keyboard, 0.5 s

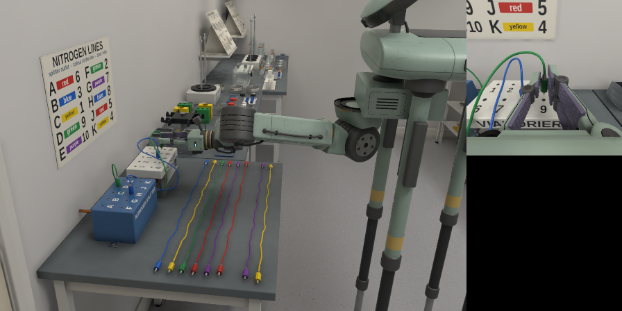R -239 530 1412, -99 5 13, 13 0 99, 12. Base. Camera 1443, 0 38 92, 100 -1 0

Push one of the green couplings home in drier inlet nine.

> a1 f6 x12
